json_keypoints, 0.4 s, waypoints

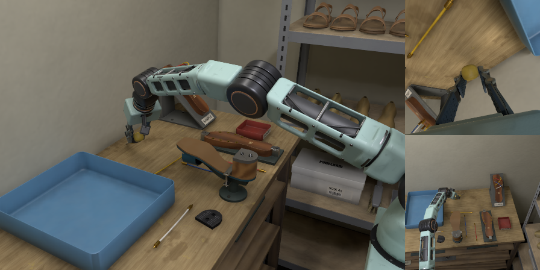R 840 -190 99, 47 -32 -82, 55 83 -1, 31. Base. Camera 127 677 657, 42 -79 -45, -88 -47 0
{"arm": {"points": [782.9, -151.5, 197.8, 825.5, -211.5, 99.6, 854.0, -168.7, 99.2]}, "base": [0.0, 0.0, 0.000]}

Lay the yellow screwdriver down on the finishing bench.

{"arm": {"points": [771.8, -145.5, 160.0, 804.7, -196.6, 53.9, 831.2, -156.9, 53.7]}}
